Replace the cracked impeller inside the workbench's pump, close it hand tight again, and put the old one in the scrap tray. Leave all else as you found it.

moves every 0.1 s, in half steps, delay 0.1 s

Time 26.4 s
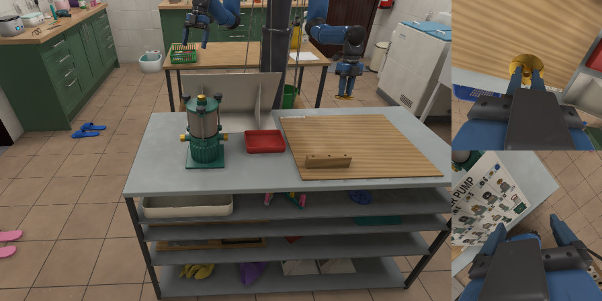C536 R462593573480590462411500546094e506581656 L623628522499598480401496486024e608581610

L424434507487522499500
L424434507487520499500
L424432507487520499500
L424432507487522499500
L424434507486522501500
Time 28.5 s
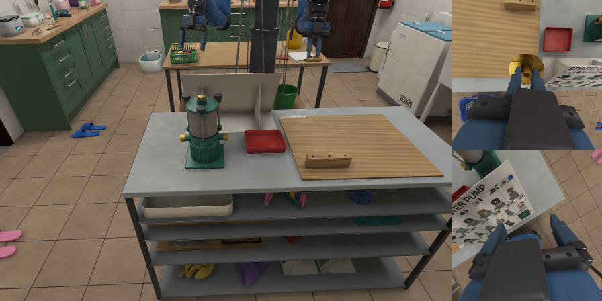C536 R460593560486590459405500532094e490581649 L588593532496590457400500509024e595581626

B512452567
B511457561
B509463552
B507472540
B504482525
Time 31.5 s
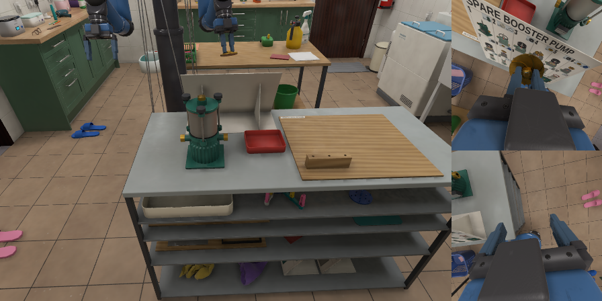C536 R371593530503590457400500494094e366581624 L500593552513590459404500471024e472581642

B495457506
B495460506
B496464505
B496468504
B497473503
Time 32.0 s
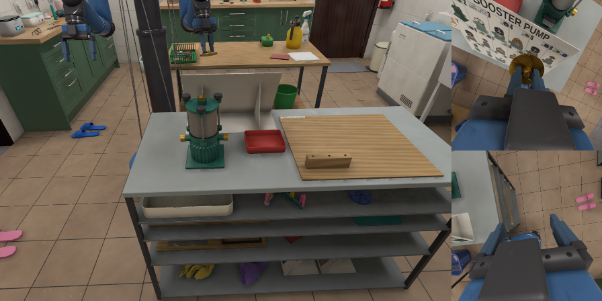C536 R350593528504590457400500492094e343581621 L478593552514590459405500469024e449581642

B497478503
B498482503
B499487502
B499493501
B499497500
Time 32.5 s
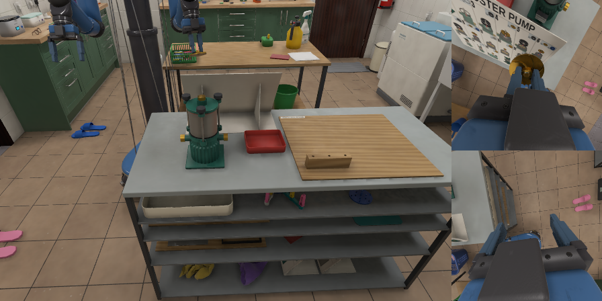C536 R340593526504590457400500491094e332581620 L468593552514590459405500468024e438581641

B501497502
B503493506
B504488511
B506484515
B508479518
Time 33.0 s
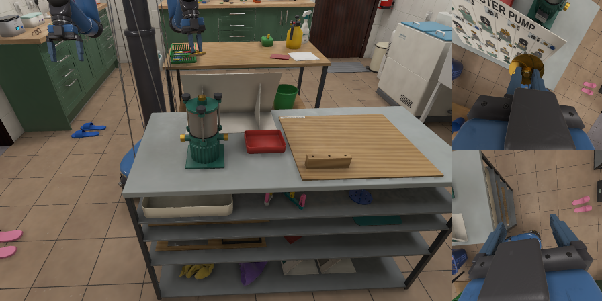C536 R340593524505590457401500489094e329581617 L468593553514590459406500466024e435581641

B509475522
B510471526
B512467530
B514463534
B516459537
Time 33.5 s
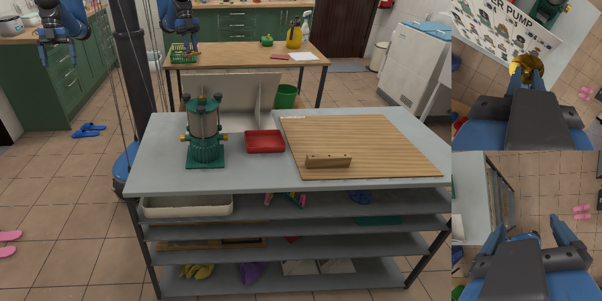C536 R338593512509590458402500480094e319581604 L462593552518590461409500458024e422581637

B517455540
B519452544
B520449547
B521446549
B522444551
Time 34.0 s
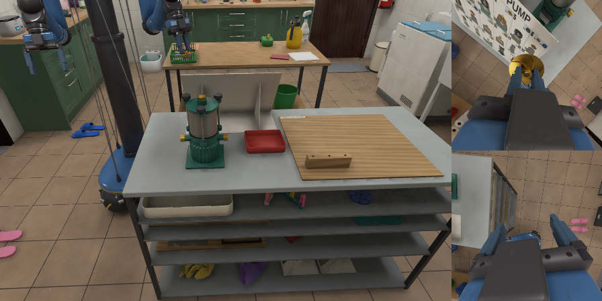C536 R338593492516590460406500465094e305581580 L455593551524590464417500444024e402581628

B524442554
B525439556
B525437558
B526435559
B527434560
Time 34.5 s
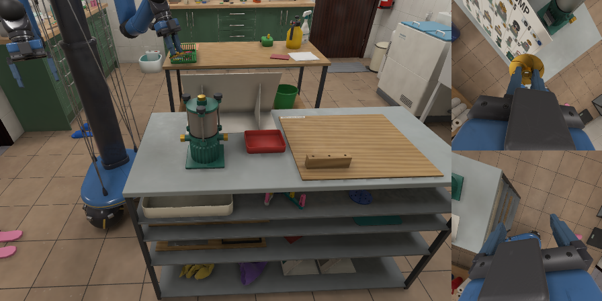C536 R344593465524590464416500446094e294581544 L446593548531590470431500428024e377581612

B527433561
B527433562
B528432562
B528432562
B528432562
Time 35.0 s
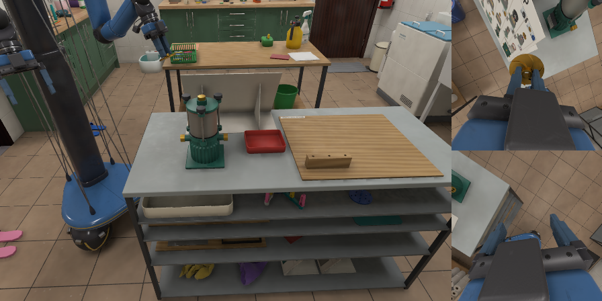C536 R357593437532590470431500428094e289581502 L436593541538590478450500414024e355581588

B527433562
B527434561
B527434561
B526435559
B525437557
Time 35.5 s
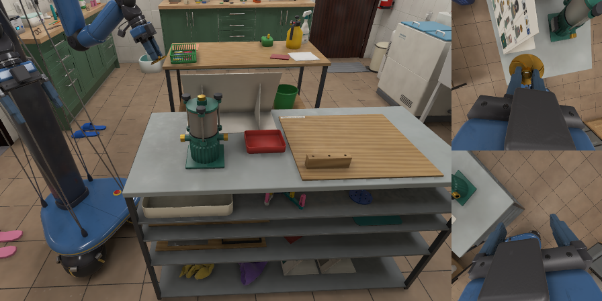C536 R376593413538590479450500413094e295581461 L428593533542590488472500404024e338581559

B524440555
B523442554
B522444552
B521446549
B520449546
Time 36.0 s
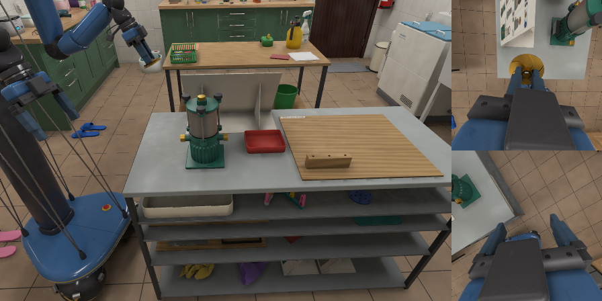C536 R398593396541590487470500405094e308581425 L423593524543590497493500400024e330581531

B519452544
B517456540
B515459537
B514463534
B512467530
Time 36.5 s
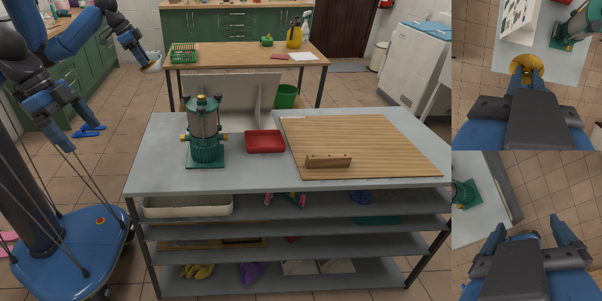C536 R417593386543590494486500401094e323581401 L421593517543590504509500400024e327581508

B510472526
B509475522
B508479518
B506484515
B504489511
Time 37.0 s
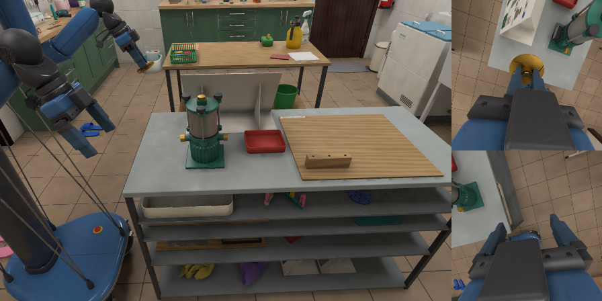C536 R428593382543590498495500400094e334581387 L420593513543590508519500402024e328581495

B502493506
hold
hold
hold
hold
